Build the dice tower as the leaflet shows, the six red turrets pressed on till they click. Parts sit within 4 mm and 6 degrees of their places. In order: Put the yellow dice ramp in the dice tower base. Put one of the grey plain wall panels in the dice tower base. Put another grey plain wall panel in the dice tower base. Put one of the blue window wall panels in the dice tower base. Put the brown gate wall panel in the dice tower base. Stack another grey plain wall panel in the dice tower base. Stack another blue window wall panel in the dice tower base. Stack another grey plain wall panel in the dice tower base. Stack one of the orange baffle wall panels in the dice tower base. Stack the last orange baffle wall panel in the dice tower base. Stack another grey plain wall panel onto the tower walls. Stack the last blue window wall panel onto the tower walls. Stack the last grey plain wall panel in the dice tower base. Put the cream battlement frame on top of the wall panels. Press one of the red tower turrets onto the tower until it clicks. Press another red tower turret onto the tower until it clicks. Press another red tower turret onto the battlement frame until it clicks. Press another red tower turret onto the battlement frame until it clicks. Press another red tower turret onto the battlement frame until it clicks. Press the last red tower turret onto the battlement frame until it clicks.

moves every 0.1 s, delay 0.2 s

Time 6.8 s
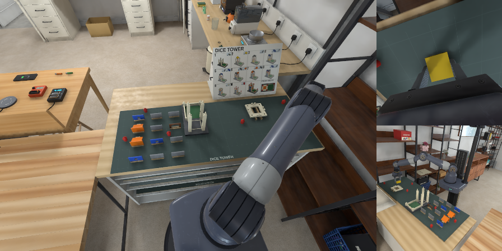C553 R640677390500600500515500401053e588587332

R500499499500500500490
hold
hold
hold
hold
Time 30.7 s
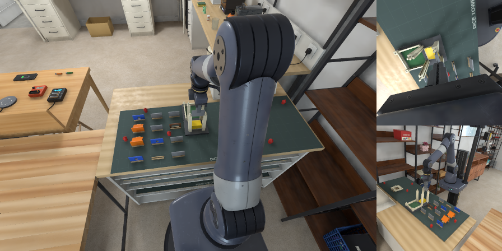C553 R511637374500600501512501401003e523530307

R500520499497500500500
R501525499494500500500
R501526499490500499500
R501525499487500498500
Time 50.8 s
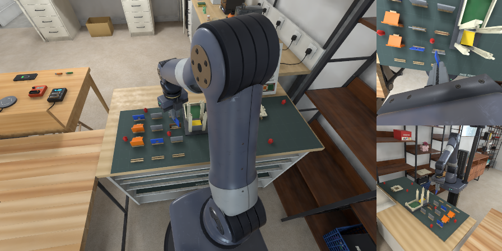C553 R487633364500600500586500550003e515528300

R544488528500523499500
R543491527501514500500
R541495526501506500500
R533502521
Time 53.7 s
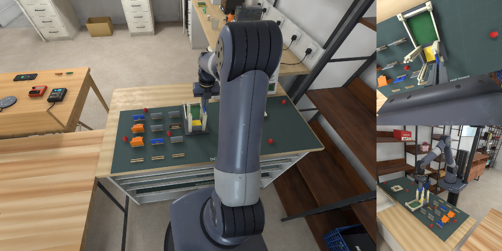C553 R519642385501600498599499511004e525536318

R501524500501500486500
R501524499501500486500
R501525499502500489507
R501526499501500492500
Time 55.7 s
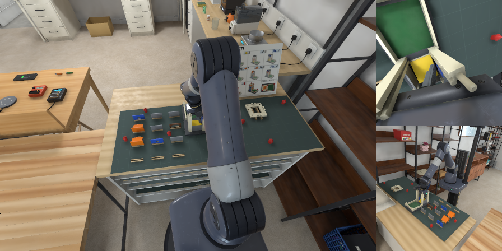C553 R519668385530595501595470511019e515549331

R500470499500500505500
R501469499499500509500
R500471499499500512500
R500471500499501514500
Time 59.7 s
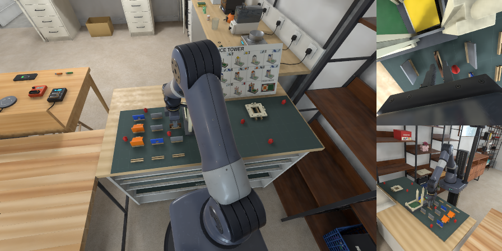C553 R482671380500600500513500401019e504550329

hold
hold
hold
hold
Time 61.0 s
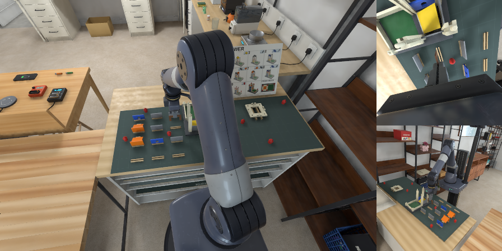C553 R483651381500600500513500401003e508542321

R516451507
R520452509
R526455511
R530462512
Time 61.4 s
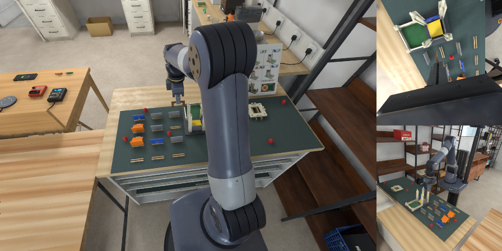C553 R489629384500600501512501401003e514535313

R532477513
R530493513
R526512510
R520526507
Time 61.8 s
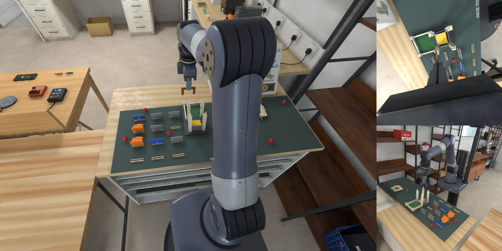C553 R502616389500600501512501401003e520532311

R512530504
R506526501
R502517500
R501509499
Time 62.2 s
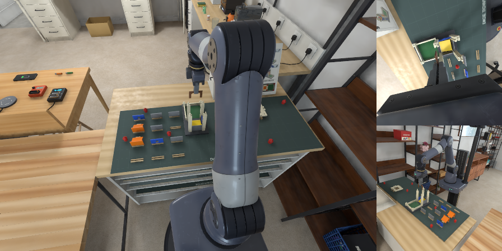C553 R509626392500600500512500401003e522535315

R500503499
hold
hold
hold
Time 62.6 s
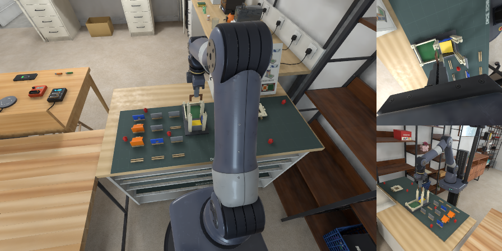C553 R509630392500600500512500401003e522536317

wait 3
R501505499500501500500
R502511499
R502515499
R501514499501500501500
R501511498
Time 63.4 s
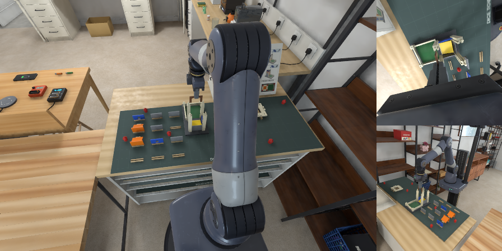C553 R509633392500600500511500401003e522537318

R501506499
hold
R500501499
hold
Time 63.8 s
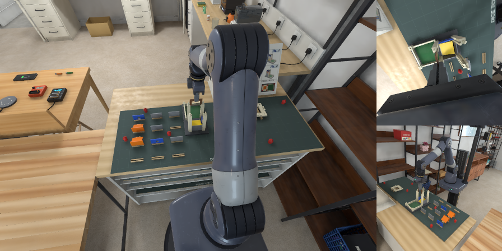C553 R509637392500600501511501401003e522538319

hold
R501505499500500500507
R501511499
R501518499502500500500
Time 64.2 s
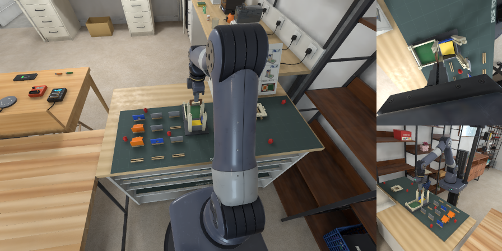C553 R509638392500600501511501401003e522538320

R501522499504500500500
R501524500508500501500
R501523500511500502500
R501522499513500501507
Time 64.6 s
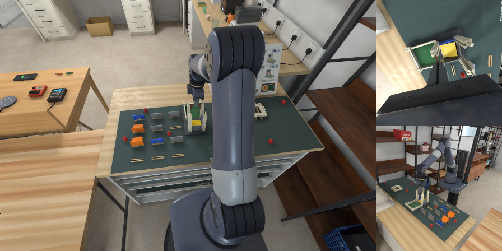C553 R509646392499600506512506401003e521539322

R501522499513500501500
R501522499512500501507
R501522500510500501500
R500522499506500501500
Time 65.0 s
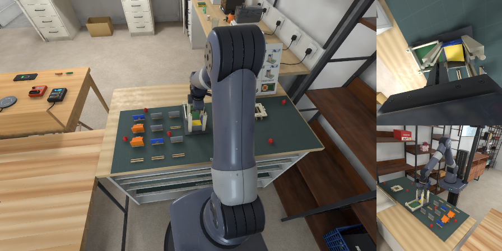C553 R509656393497597524511525404005e521539321

R500521499
R500517500
R501512500
R501510499
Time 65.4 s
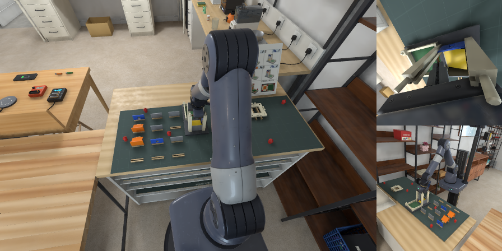C553 R509666393496595532511532406004e520542325

R501511499
R501511499
R501510498498500500507
hold
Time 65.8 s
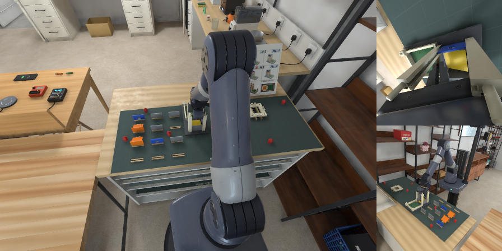C553 R509667393496594533511533406006e520543327

hold
hold
hold
R500503498499500500513
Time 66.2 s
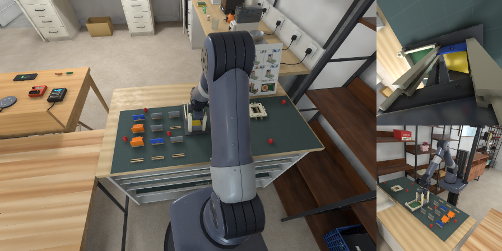C553 R509668393496595532511532406005e520544327

hold
hold
hold
R501499499
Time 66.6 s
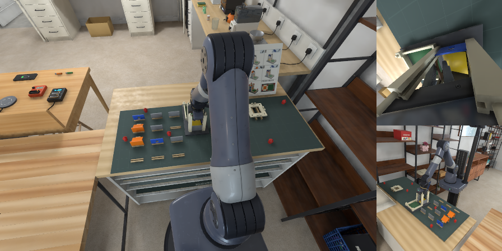C553 R509669393496595531511531406018e520545328

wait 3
R500492499
R500483499
R500474499499500499500
R501469500496500499500
R501467500492500499500
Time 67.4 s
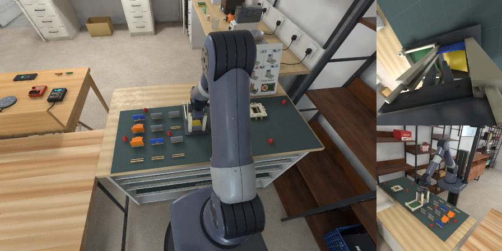C553 R509666393496595531511531406018e520543326

R501469499488500499500
R500471499485500499500
R500470499485500499500
R499471498488500499500
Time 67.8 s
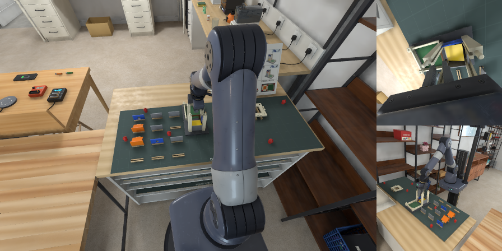C553 R509653392498598520511521403018e521538320

R497472494491500499500
R488476483495500499500
R479483472
R472495462
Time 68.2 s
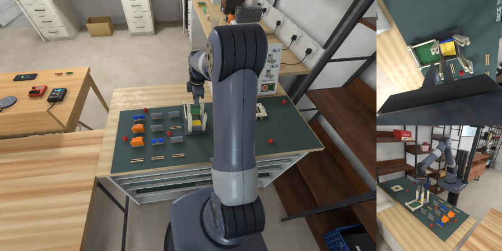C553 R508640391499600502512502401018e521538320

R469507458500499500500
R470517458499499500500
R472525461
R475533466
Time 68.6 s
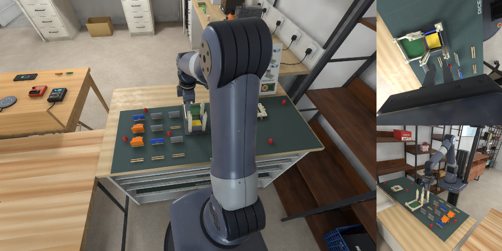C553 R497638377500600501512501401018e517532310

R480539472
R488536483
R494530491
R498519496500499500500
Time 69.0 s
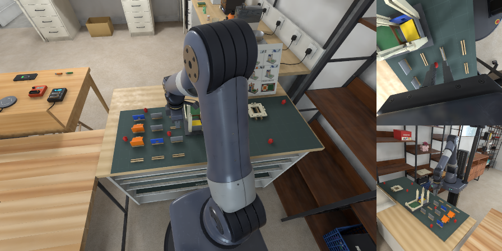C553 R486651362500600500513500401018e511533309

R500510498
R501504499
hold
hold
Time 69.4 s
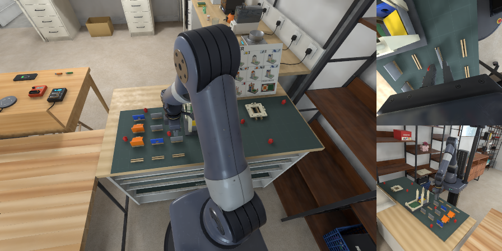C553 R484661360500600500513500401018e507536313

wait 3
R501505499
R502512499
R502518499
R501520499
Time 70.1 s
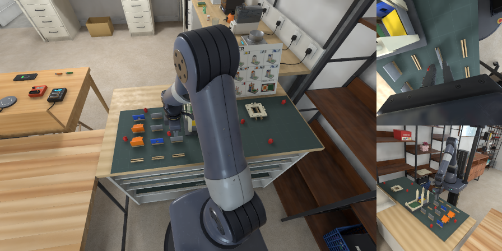C553 R484662360500600500513500401018e507537314

R501515499
R501509499
hold
hold
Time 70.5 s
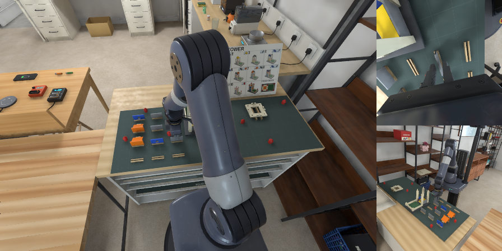C553 R485670359500600500513500401018e505541319

R501499499501500500482
hold
hold
hold
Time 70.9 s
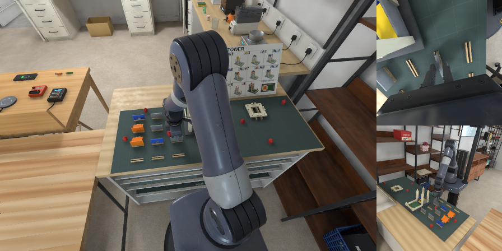C553 R485671359500600501513500401018e505541319

hold
hold
hold
hold
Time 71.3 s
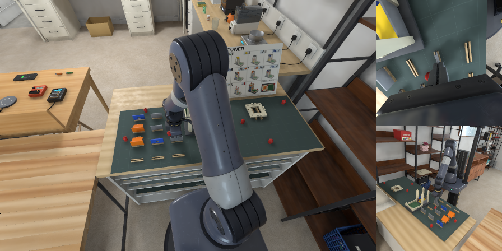C553 R485671359500600501513501401003e505541319

R500493500
R500485500
R502473501
R504463502
R507455503
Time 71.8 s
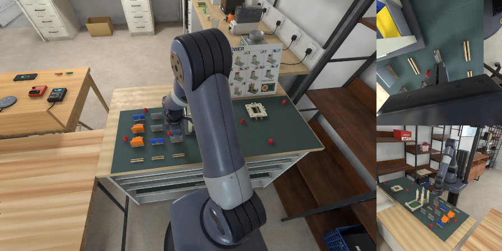C553 R485666359500600501513501401003e506540317

R511451506500501500500
R516452509
R521454511
R526458514
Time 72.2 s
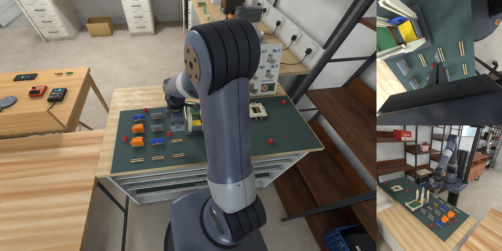C553 R488647362500600501513501401003e512532307

R530464517500501500500
R534473519
R535481519
R529495515
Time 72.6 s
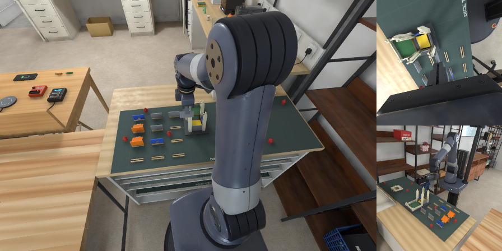C553 R500630368500600501512501401003e520527300

R520505510500500500500
R510508505
R504506502
hold
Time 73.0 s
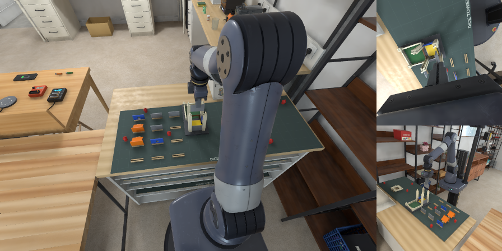C553 R511629374500600501511501401003e524528302

hold
hold
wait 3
R501505499
R501511499
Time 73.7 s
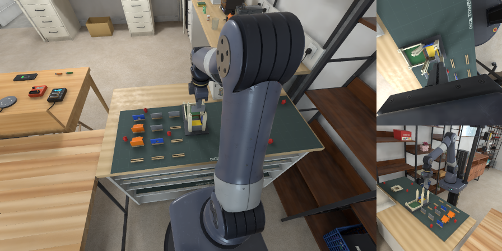C553 R511630374500600501511501401003e524528303

R501515499
R501515499
R501512499
R501507499
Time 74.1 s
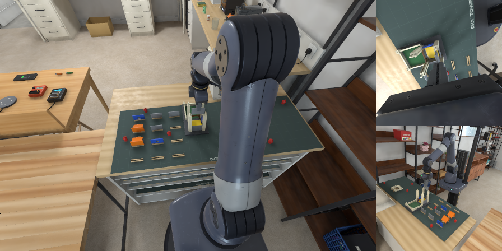C553 R511635374500600501511501401003e524529305

hold
hold
hold
R500505499
R500511499
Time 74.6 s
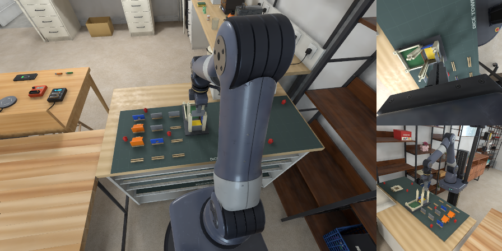C553 R511638374500600501512501401003e523530307

R501521499
R501528499499500500500
R501531499
R501529499
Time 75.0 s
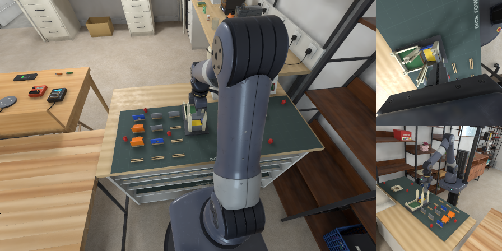C553 R511644374500600501512501401003e523531310

R501523499
R501516499
R501509499
R501506499
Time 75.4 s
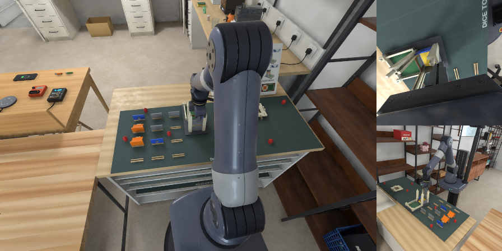C553 R511656374500600500512500401003e522536317

hold
hold
R501504499500500500515
hold
hold
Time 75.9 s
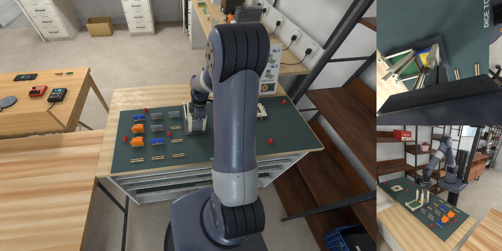C553 R511657375500600501512501401003e521537319

hold
hold
hold
R500492500
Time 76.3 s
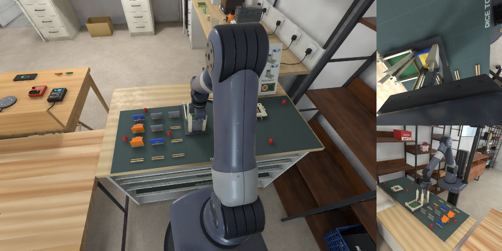C553 R511658374500600501512501401018e521537319

R500484500
R500472499
R500463499
R495464501
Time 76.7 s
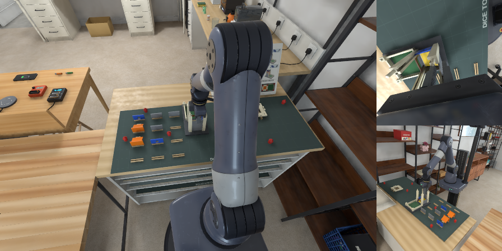C553 R511653374500600501512501401018e522536317

R488469503
R474479507
R460487510
R451495512
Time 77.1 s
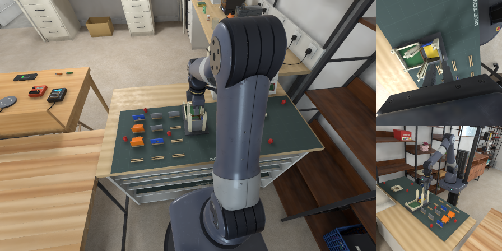C553 R507639375500600501512501401018e522531309

R448501513
R447505513
R448508512
R449510512500499500500
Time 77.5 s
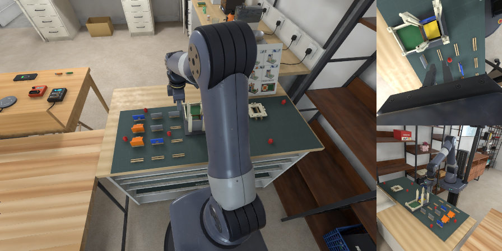C553 R486638381500600500512500401018e514535313

R450512513
R450514513
R451515512
R451517511500499501500
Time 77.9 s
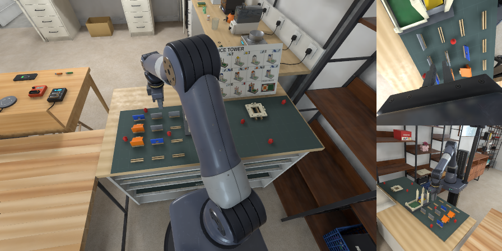C553 R464642386501600500512500401018e502544320

R453520511
R455523511
R460524510
R470523507
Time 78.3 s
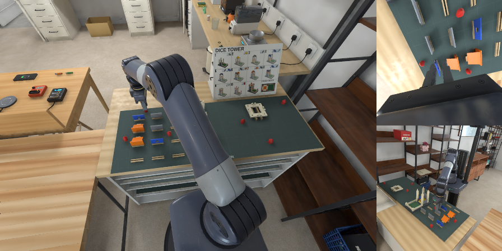C553 R442650391500600500513500401018e489558328

R481520504
R492513502
R498508501
hold
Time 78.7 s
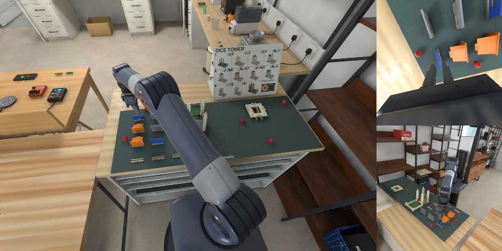C553 R430660394500600500513500401018e480573332

R501500499
hold
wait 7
R501505500
R501512500
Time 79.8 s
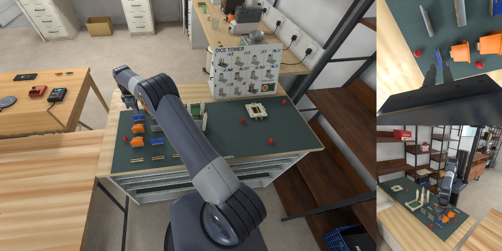C553 R430661394500600500513500401018e479574332

R501518499
R501518499501500500500
R501514499
R500508499
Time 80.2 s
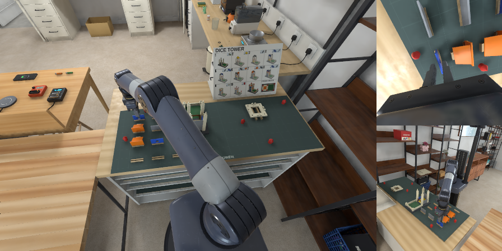C553 R430667395500600500513500401018e479577333

hold
R501499500
R501499500500500500482
hold
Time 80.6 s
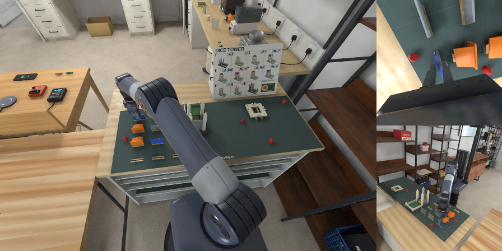C553 R430671395500600501513501401018e478579334

R501499499
hold
hold
hold
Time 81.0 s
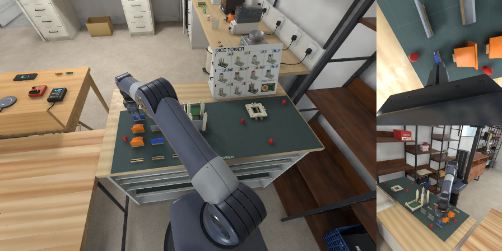C553 R430671395500600501513500401004e478579334

R501492499
R503483499
R512471498500497500500
R522462496500492500500
R532460494500482501500
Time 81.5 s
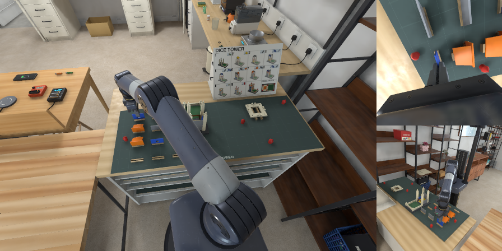C553 R431666394500600500514500401003e479577333

R538463493500471500500
R543465492500464500500
R544468491500462500500
R545470491500462499500
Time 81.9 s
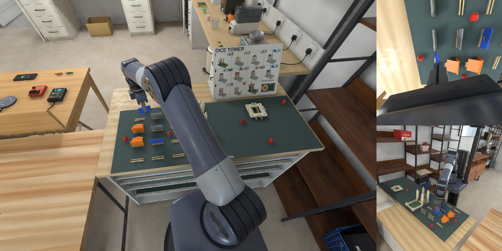C553 R445650392500600501545501411003e487560329

R546471491499461499500
R548473491499461500500
R548476491500461500500
R550477490500461499500
